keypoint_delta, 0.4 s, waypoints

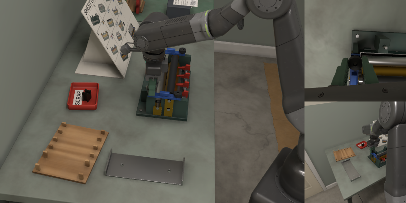R 37 789 1038, 0 100 0, -2 0 100, 25. Base. Camera 901, 3 63 78, 100 -5 0

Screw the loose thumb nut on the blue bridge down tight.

R500501500470499524530499475 B500500500
